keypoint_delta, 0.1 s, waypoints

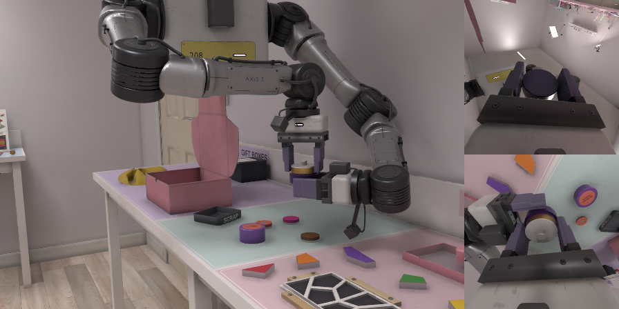R 144 162 1002, 1 100 0, -92 1 40, 51. L 145 202 1001, -89 1 46, -46 1 -89, 58. Base. Camera 1165, 0 13 99, 100 3 0

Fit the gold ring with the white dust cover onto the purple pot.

R499513499490502503508500496 L498491498504497511497499494 B499500500
